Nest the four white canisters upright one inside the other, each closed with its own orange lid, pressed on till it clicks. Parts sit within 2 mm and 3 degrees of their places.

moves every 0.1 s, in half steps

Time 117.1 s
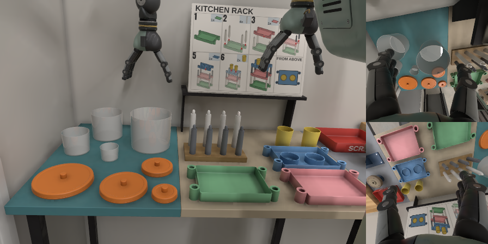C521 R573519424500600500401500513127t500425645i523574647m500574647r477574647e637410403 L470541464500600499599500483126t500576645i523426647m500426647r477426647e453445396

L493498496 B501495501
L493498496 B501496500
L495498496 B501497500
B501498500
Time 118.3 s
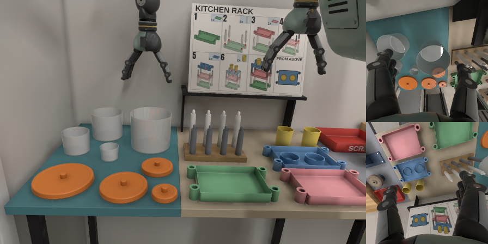C521 R575519424500600500401500513127t500425645i523574647m500574647r477574647e639410403 L470541464500600499599500483126t500576645i523422645m500426647r477422645e455446396

Li500481489r500481489
Li500485491r500485491
Li500487491r500487491
Li500490493r500490493
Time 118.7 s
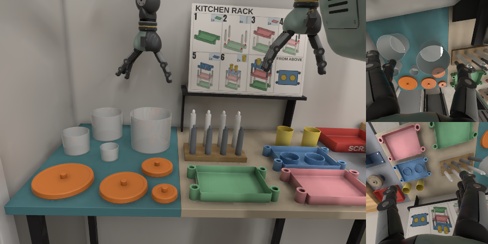C521 R575519424500600500401500513127t500425645i523574647m500574647r477574647e639410403 L470541464500600499599500483126t500576645i523402633m500426647r477402633e455446396

hold
hold
L507506479500492500500t500497500m500503500
L511516457500484500500t500493500i500498498m500507500r500498498
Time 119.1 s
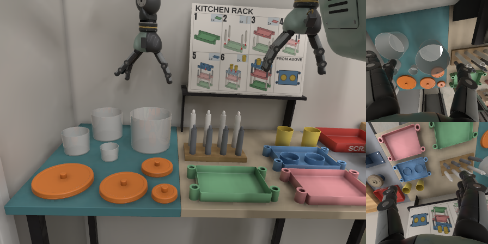C521 R575520425500600500401500513127t500425645i523574647m500574647r477574647e639410403 L471542461500600499599500487126t500574645i523399631m500428647r477399631e454446395

L515524440500474500500t500491500m500509500
L520526431500468500500t500489500m500510500
L520528429500464500500t500490500m500510500
L520528431500462500500t500492500m500511500
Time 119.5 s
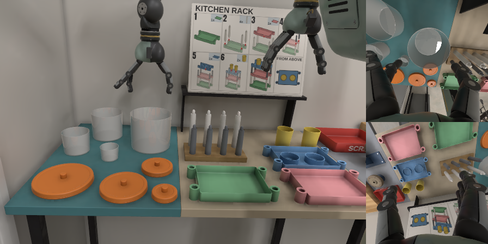C521 R575519424500600500401500513127t500425645i523574647m500574647r477574647e639410403 L474548447500600499599500511104t500562646i523400631m500441647r477400631e448451386

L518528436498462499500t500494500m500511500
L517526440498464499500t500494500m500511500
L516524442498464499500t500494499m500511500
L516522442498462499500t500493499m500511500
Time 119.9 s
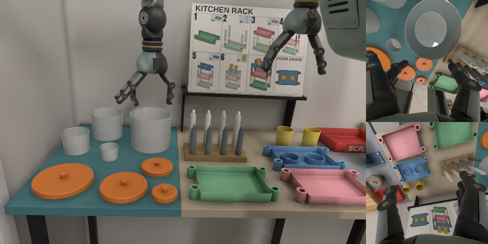C521 R575519425500600500401500513127t500425645i523574647m500574647r477574647e639410403 L478554435500600498592500538084t500555645i523400631m500454647r477400631e444456378

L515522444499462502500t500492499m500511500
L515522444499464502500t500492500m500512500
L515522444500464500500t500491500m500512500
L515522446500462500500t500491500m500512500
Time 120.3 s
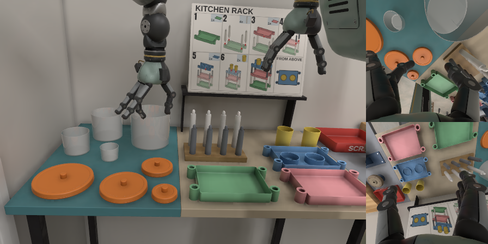C521 R575519424500600500401500513127t500425645i523574647m500574647r477574647e639410403 L481559423500600498578501563062t500547645i523400631m500468647r477400631e441459371

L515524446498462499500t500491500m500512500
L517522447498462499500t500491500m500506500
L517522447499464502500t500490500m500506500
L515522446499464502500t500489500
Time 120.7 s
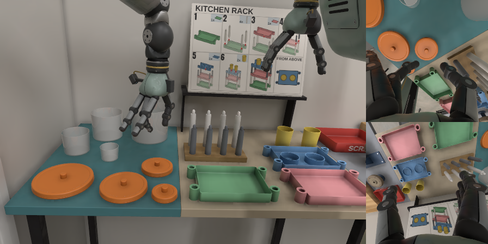C521 R575519424500600500401500513127t500425645i523574647m500574647r477574647e639410404 L484565412500600497557502582042t500536645i523400631m500477647r477400631e440462365

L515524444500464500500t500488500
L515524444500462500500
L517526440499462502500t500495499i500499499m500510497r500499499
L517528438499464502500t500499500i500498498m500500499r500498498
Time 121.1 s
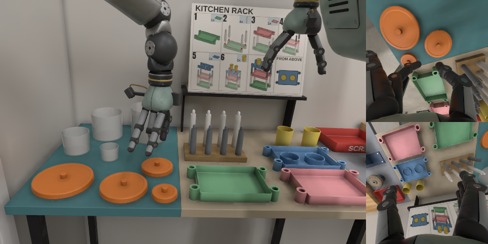C521 R575519424500600500401500513127t500425645i523574647m500574647r477574647e639410404 L487571399500600497532503595027t500527645i523400632m500483646r477400632e439464360

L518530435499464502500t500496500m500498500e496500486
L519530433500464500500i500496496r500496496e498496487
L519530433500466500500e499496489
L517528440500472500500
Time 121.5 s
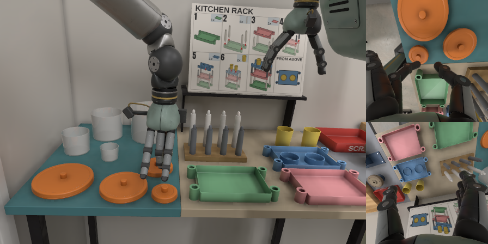C521 R575520424500600500401500513127t500425645i523574647m500574647r477574647e639410404 L491577386500600496506504600028t500524645i523400632m500479646r477400632e439463357

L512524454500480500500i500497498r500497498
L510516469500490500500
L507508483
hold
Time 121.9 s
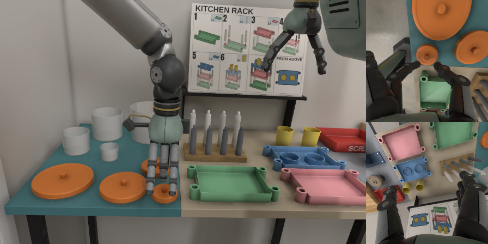C521 R575519424500600500401500513127t500425645i523574647m500574647r477574647e639410404 L492581380500600496499504600027t500524645i523398630m500479646r477398630e439463356

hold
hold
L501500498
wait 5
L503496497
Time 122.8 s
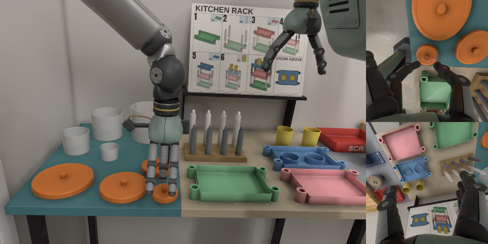C521 R575519424500600500401500513127t500425645i523574647m500574647r477574647e639410404 L492581380500600496499504600027t500524645i523398629m500479646r477398629e439463356

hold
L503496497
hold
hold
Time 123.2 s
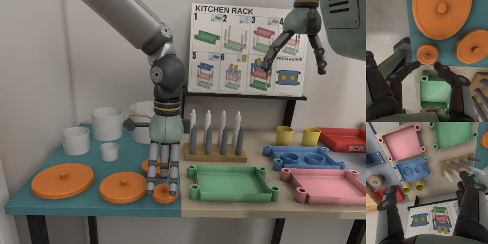C521 R575519424500600500401500513127t500425645i523574647m500574647r477574647e639410404 L492580380500600496499504600027t500524645i523398629m500479646r477398629e439463356

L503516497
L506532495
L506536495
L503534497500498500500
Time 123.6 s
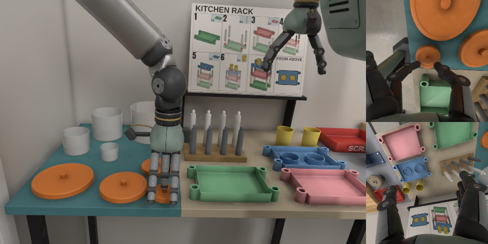C521 R575519425500600500401500513127t500425645i523574647m500574647r477574647e639410404 L493587380500600496499504600027t500524645i523398629m500479646r477398629e439465361

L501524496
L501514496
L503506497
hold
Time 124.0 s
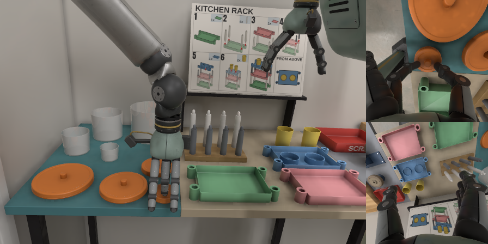C521 R575519424500600500401500513127t500425645i523574647m500574647r477574647e639410404 L493590379500600496498504600027t500524645i523398629m500479646r477398629e440466364

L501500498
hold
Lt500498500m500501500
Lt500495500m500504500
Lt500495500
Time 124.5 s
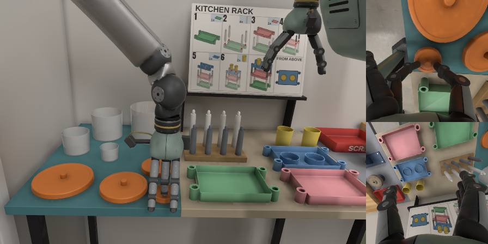C521 R575519424500600500401500513127t500425645i523574647m500574647r477574647e639410404 L493590379500600496498504600025t500522645i523398629m500480646r477398629e440467364

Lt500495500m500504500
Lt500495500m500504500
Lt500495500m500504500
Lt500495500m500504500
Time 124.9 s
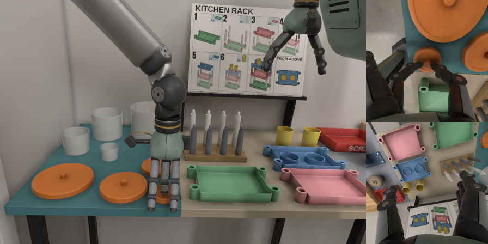C521 R575519424500600500401500513127t500425645i523574647m500574647r477574647e639410404 L493590379500600496498504600015t500516645i523398629m500484646r477398629e440467364

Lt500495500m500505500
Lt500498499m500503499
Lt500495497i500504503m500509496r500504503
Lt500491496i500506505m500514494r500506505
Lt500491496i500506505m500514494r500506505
